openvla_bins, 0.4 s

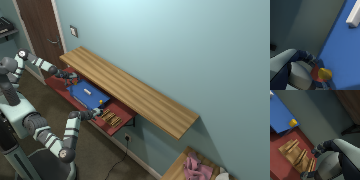R -264 188 1545, 18 55 82, 63 -70 33, 46, tips 12 10 105, 20 69 105, 5 68 105, -8 34 55. L -513 -73 1842, -4 55 84, -76 52 -38, 48, tips 12 -9 105, 20 -69 105, 5 -70 105, -8 -34 55. Base. Camera 2116, 1 -73 -69

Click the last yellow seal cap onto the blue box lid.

128 128 128 128 128 128 146 128 128 128 128 128 128 128 128 128 128 128 128 121 118 116 125 133 122 150 128 128 128 128 128 128 128 128 128 128 128 128 128 128 128
